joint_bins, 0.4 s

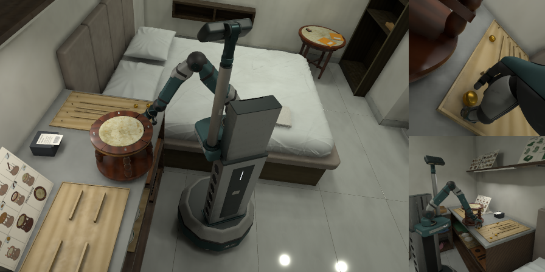R joints -62 37 118 -12 0, 294 475 807, 0 0 -100, 47 88 0, 26, tips 15 19 124, 15 75 125, 6 44 74. Torso joints 591. Base. Camera -959 663 2048, 63 -31 -71, -34 -93 11

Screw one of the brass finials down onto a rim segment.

128 128 128 128 128 54 128 131 128 128 125 128 128 128 128 128 128 128 128
